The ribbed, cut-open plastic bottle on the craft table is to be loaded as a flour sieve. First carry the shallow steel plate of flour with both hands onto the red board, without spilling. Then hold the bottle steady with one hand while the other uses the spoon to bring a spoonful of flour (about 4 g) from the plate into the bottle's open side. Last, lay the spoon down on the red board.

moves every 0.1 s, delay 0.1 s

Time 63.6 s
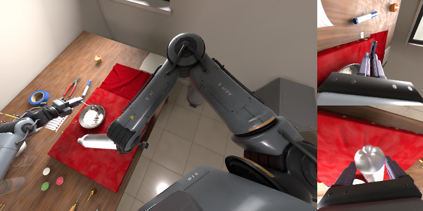C569 R451650255463593501497500400081e518557309 L379649317539557572536418545010e381580199

L482521505501496502500
L493512501
L499507495499499499500
L499505489499498498500
L498503479499497499500
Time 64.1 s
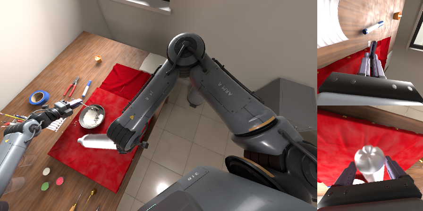C569 R451650255463593501497500400081e518557309 L373657318535557574534419547010e383585203

L497503470500497500500
L497502465500494499500
L496502463500492499500
L496500463500492501500
L496500464500492502500
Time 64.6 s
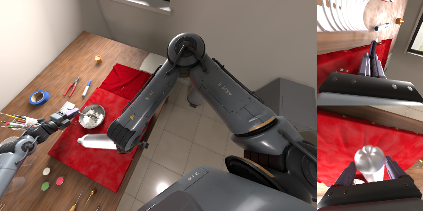C569 R451650255463593501497500400081e518557309 L371658301527557577527418551010e379584185

L496499472499493503500
L498499479497494503500
L499499486496497503500
L500500490495498503500
L500501494489498502500
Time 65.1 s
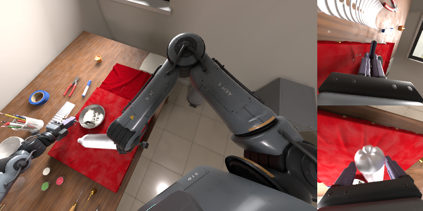C569 R451650255463593501497500400081e518557309 L370657288516562577525422557010e378580169

L500503497484497501500e497490515
L499503499482496500500
L499503498481495500500
L500503497481496501500
R500500500500500500497 L500502497481496501500
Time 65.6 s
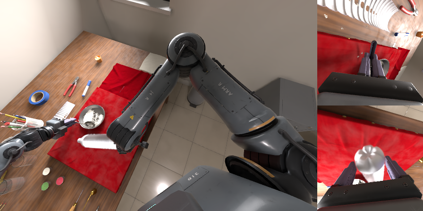C569 R451650255463593501497500400081e518557309 L369659286510582556521443580010e377576177

R500500500500500500496 L499502497481495501500
R500500500500500500509 L499502496481496501500
L500502495481496501500
L500502496481496501500
R500501500500500500497 L500502496481496500500
